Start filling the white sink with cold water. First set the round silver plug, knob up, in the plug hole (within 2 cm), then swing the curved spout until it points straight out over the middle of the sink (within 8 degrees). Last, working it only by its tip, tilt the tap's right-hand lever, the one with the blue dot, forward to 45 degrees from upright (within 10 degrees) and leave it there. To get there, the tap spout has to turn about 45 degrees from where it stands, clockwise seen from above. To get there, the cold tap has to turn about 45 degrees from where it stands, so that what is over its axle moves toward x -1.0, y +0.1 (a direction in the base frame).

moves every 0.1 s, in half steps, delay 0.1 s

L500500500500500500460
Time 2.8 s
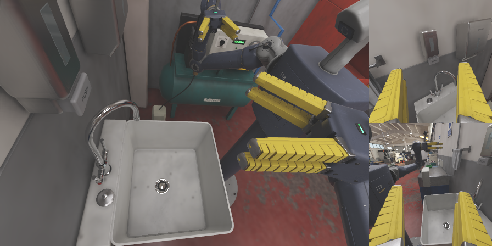C553 R546575411506507400402518495110e552655487 L528541288406507532533505594110e605592205

L499502497499502497460
L498506495498504495460
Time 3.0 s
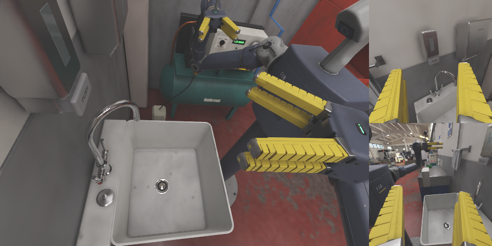C553 R546575411506507400402518495110e552655487 L528541288406507533533505594110e605592205

L494514487493506489500
L488522479489510483460
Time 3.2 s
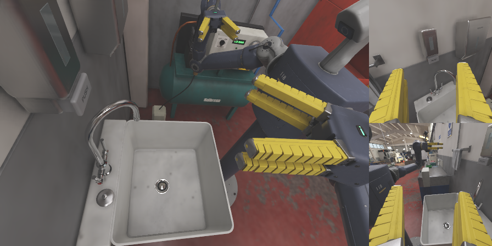C553 R546575411506507400402518495110e552655487 L528542287406510534535505594102e605592205

L482532472484516479460
L477540468484518475460
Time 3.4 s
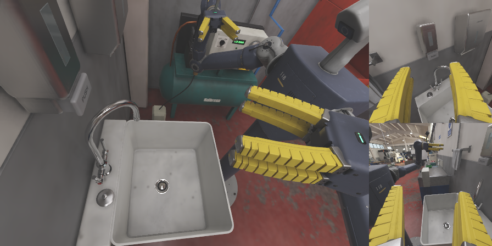C553 R546575411506507400402518495110e552655487 L526545284409518537539507592077e607592204

L474546467482518472464
L467550467482518472500
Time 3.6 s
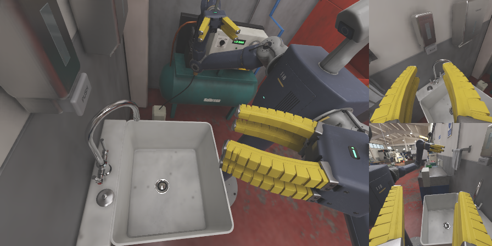C553 R546575411506507400402518495110e552655487 L524549281414529542546508588050e609592203

L462556465482518474500
L455564465480518472500
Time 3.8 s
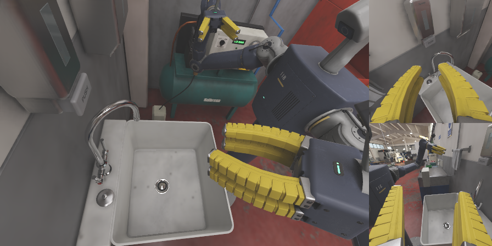C553 R546575411506507400402518496110e552655487 L520555277420540545553509584036e609591204

L451570465480518472500
L445574465482516474500
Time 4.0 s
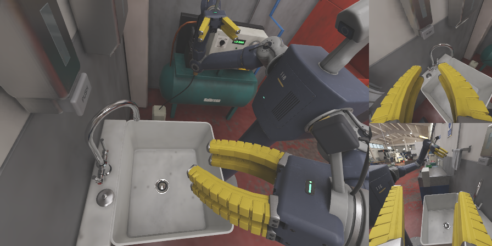C553 R546575411506507400402518496110e552655487 L515562273428551548559509580036e607591204

L441578464482516474500
L438582467482516474500
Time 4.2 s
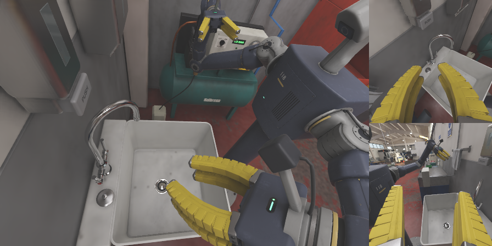C553 R546575411506507400402518496110e552655487 L509570270436560549565508575036e603590205

L434582472483514477500
L432584476484512479500
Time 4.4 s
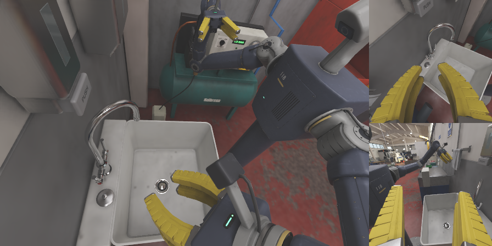C553 R546575411506507400402518496110e552655487 L502579266446569548571506570036e599590207

L435584481485510482500
L435586487487510483500
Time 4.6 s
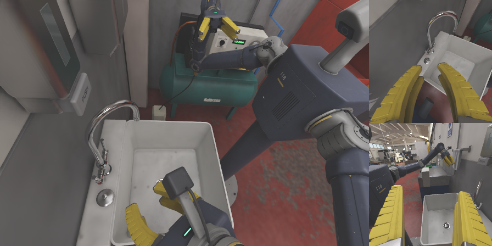C553 R546575411506507400402518496110e552655487 L495587264453575547574504567036e593590210

L434588495488508485500
L437592505490506488500
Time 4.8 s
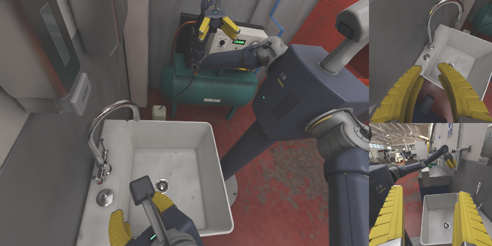C553 R546575411506507400402518495110e552655487 L489597262460579546577502563036e587590213

L442592513492506493500
L448594520493504495500
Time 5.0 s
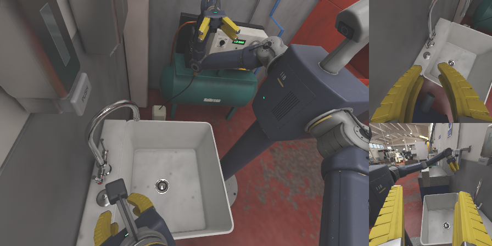C553 R546575411506507400402518495110e552655487 L482606263465582544579501561036e581591216

L453596525495502496500
L455598531
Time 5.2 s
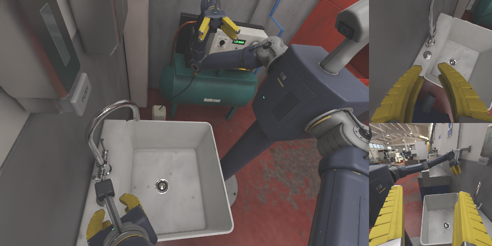C553 R546575411506507400402518495110e552655487 L477616266467584544580500560036e576594220

L459598532498500499500
L461596531
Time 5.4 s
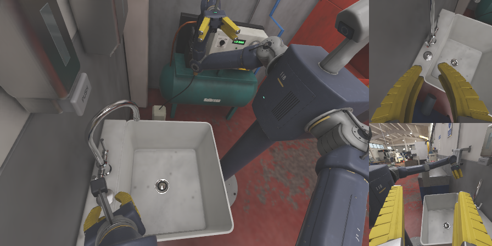C553 R546575411506507400402518495110e552655487 L472627269468584543580500559036e572599223

L463596531
L463598531
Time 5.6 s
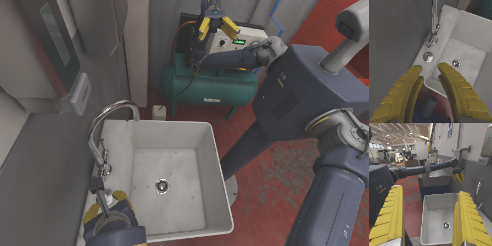C553 R546575411506507400402518495110e552655487 L468637272469585543581500559036e569604226

L463598531e472558541
L463598531
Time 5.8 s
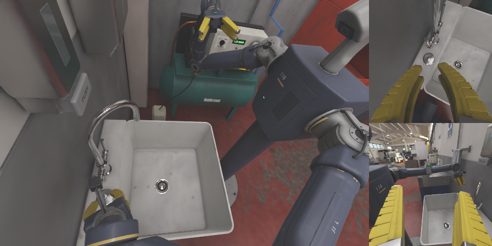C553 R546575411506507400402518495110e552655487 L464648275469585543580499559036e566609230

L465594528
L468588525
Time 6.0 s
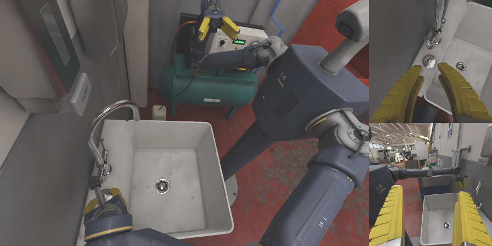C553 R546575411506507400402518495110e552655487 L460658279469585543581499559036e563615235

L474568518
L483544513
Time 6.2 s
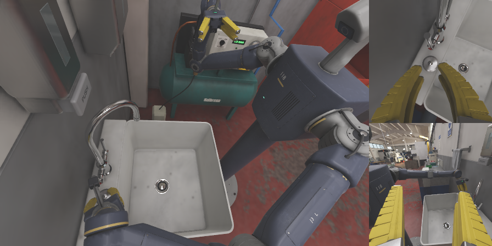C553 R546575411506507400402518495110e552655487 L457667281469585543581499559036e561620239

L492522505
hold
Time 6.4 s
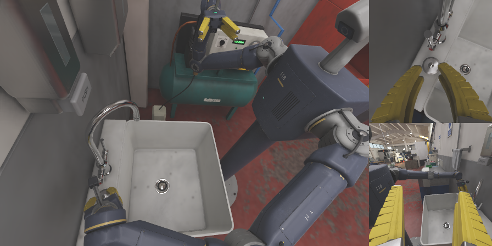C553 R546575411506507400402518495110e552655487 L455671282469585543580500559036e559622242

hold
hold
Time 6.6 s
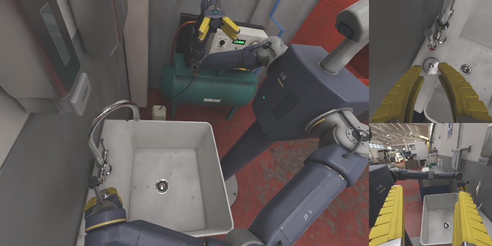C553 R546575411506507400402518495110e552655487 L455671282468585543580500560036e559623242

hold
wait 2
L496510505
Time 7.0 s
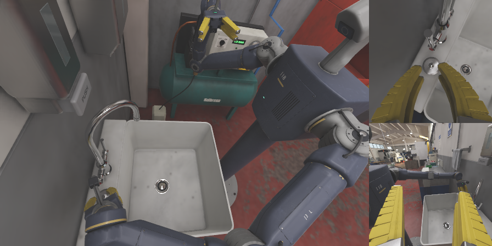C553 R546575411506507400402518495110e552655487 L455671282468585543580500560036e559623242

L491522512
L484540522
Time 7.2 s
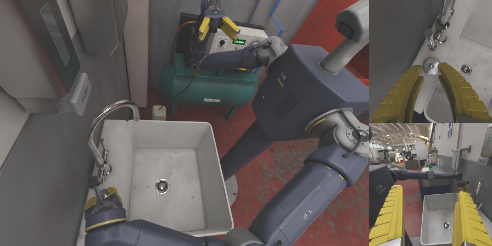C553 R546575411506507400402518495110e552655487 L455672283468585543580500560036e559623243

L479550529498500499500
L480550527
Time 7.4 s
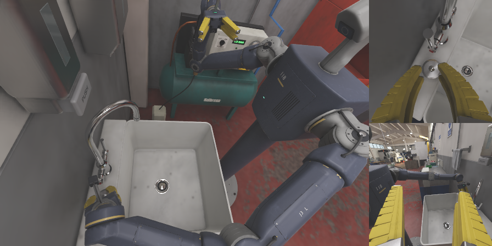C553 R546575411506507400402518495110e552655487 L453677285468585543580500560036e557624245

L484538522
L488530515500500500500
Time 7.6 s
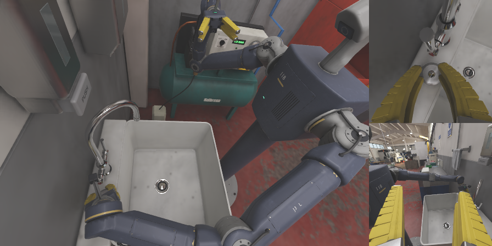C553 R546575411506507400402518495110e552655487 L451682288469585542580500559036e555626250

L491522512
L495512507
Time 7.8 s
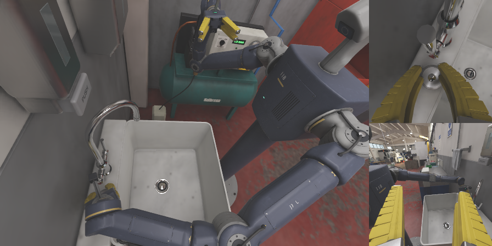C553 R546575411506507400402518495110e552655487 L450685289469585543581500559036e554628253

hold
hold
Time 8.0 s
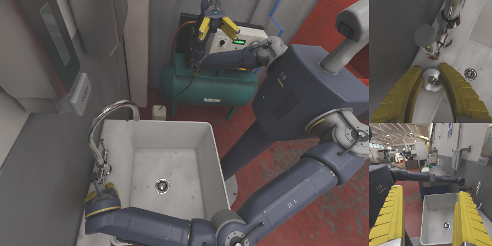C553 R546575411506507400402518495110e552655487 L449686290469585543581500559036e553628254

L500500500500500500464
hold
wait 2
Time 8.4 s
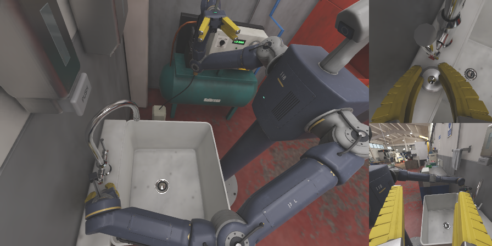C553 R546575411506507400402518495110e552655487 L449686290469585543581500559036e553628254

hold
hold
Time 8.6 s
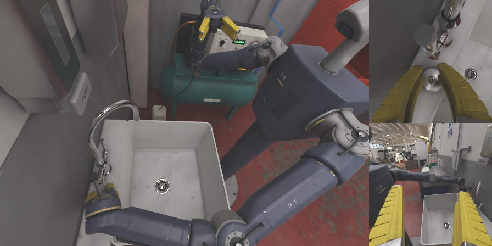C553 R546575411506507400402518495110e552655487 L449686290469585543581500559027e553628254

hold
hold
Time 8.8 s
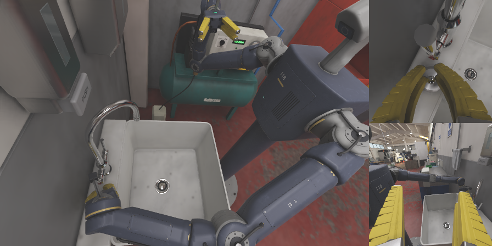C553 R546575411506507400402518495110e552655487 L449686290469585543581500559018e553628254

hold
hold
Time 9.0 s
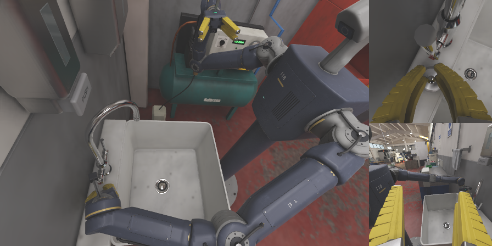C553 R546575411506507400402518495110e552655487 L449686290469585543581500559017e553628254

L504492501
L512478502
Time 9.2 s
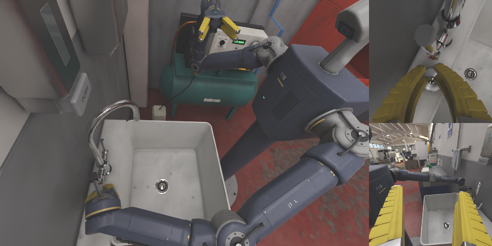C553 R546575411506507400402518495110e552655487 L449686290469585543581500559017e553628254

L528458504
L548446509500498500500
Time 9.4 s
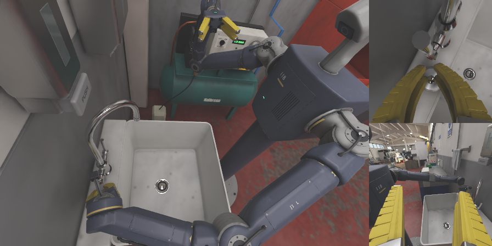C553 R546575411506507400402518495110e552655487 L451683290469585542580500560017e554628252

L570456517499488497500e552504438
L590478528498478493500
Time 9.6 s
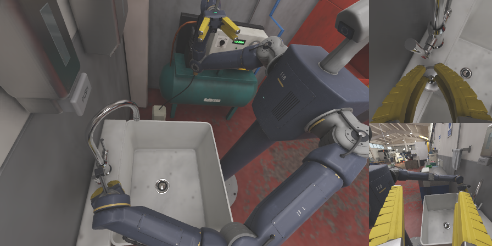C553 R546575411506507400402518495110e552655487 L457677291468585541579501561017e558626246

L599500533498472493500
L598514535498470493500
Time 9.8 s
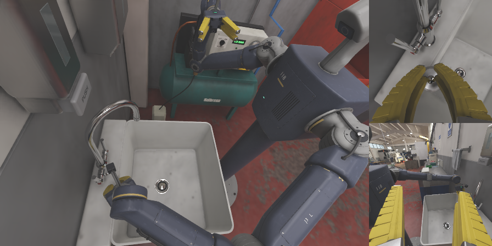C553 R546575411506507400402518495110e552655487 L467675295466586537573500568017e564628239

L593536538497468490500
L584556539497466490500
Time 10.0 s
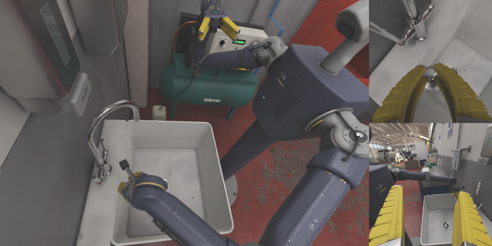C553 R546575411506507400402518495110e552655487 L477677298463587532565499576017e570630235

L571572538497468490500
L562580535496472492500
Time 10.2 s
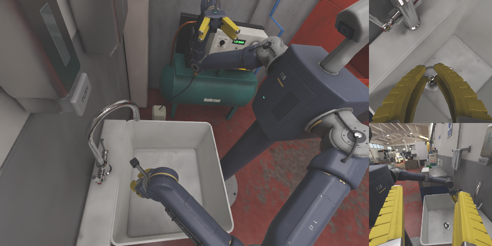C553 R546575411506507400402518495110e552655487 L485684303463589526554498584017e574634233

L551590535496474492500
L544594533496474494500e518564532
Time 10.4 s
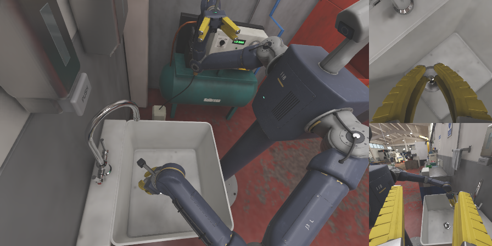C553 R546575411506507400402518495110e552655487 L491692306463590522546498589017e577639235

L538598531496474494500
L534598529498474495500e512554536
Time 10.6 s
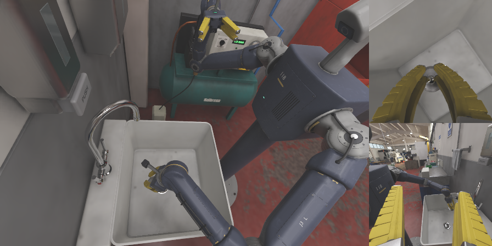C553 R546575411506507400402518495110e552655487 L496703309463591517537498593017e578646238

L533600531496474494500e494526530
L532600529496474494500e468492523
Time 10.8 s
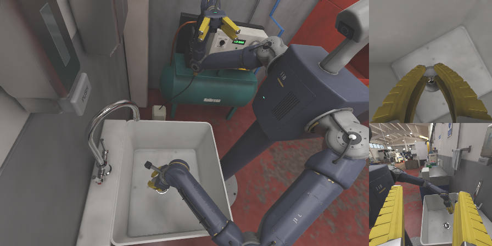C553 R546575411506507400402518495110e552655487 L499713313464592513528498596017e580652242

L527598525496474494500e451472523
L526600522498476495500e449476530
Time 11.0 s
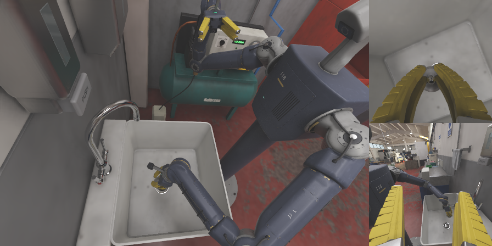C553 R546575411506507400402518495110e552655487 L502724316465593507518499598017e577652244

L525602520499486497500e461492537
L521602518e476510538
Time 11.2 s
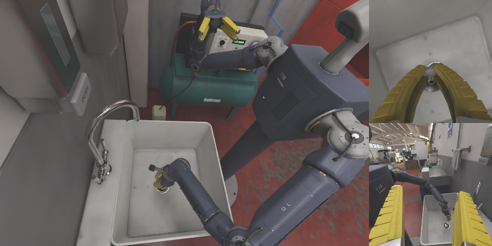C553 R546575411506507400402518495110e552655487 L505735318465594504511500599017e571649248

L516594514e486520538
L515584512e493524538
